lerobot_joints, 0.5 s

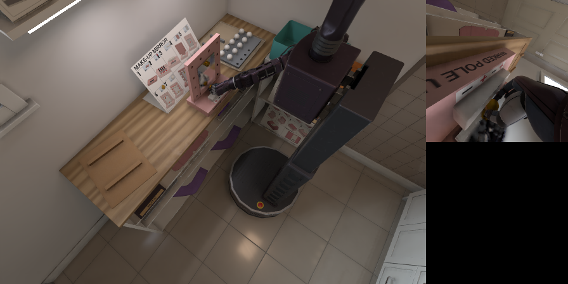R joints 22 35 -66 98 -26 -22 -20, 490 -37 875, 94 -5 -33, -1 98 -21, 10, tips 17 24 104, 15 55 105, 5 37 53, -8 36 47, -18 35 43. Torso joints 780. Base. Camera -22 556 1817, 29 -32 -90, -79 -61 -4
{"j1.pos": 21.9, "j2.pos": 35.3, "j3.pos": -65.9, "j4.pos": 98.2, "j5.pos": -26.2, "j6.pos": -22.2, "j7.pos": -20.2, "grip.pos": 12, "thumb_x.pos": 17.1, "thumb_y.pos": 23.8, "thumb_z.pos": 103.9, "index_x.pos": 15.4, "index_y.pos": 55.1, "index_z.pos": 104.9, "middle_x.pos": 5.3, "middle_y.pos": 37.2, "middle_z.pos": 53.1, "ring_x.pos": -8.4, "ring_y.pos": 35.9, "ring_z.pos": 47.1, "little_x.pos": -18.3, "little_y.pos": 35.5, "little_z.pos": 42.8, "t1.pos": 779.8, "forward.pos": 0.0, "left.pos": 0.0, "turn_left.pos": 0.0}

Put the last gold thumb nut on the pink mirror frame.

{"j1.pos": 25.2, "j2.pos": 35.3, "j3.pos": -67.9, "j4.pos": 97.2, "j5.pos": -22.5, "j6.pos": -22.6, "j7.pos": -20.7, "grip.pos": 0, "thumb_x.pos": 18.9, "thumb_y.pos": 50.9, "thumb_z.pos": 92.4, "index_x.pos": 17.0, "index_y.pos": 28.7, "index_z.pos": 93.0, "middle_x.pos": 5.4, "middle_y.pos": 37.2, "middle_z.pos": 53.1, "ring_x.pos": -8.6, "ring_y.pos": 35.3, "ring_z.pos": 47.1, "little_x.pos": -18.0, "little_y.pos": 35.5, "little_z.pos": 42.7, "t1.pos": 779.8, "forward.pos": 0.0, "left.pos": 0.1, "turn_left.pos": 0.0}
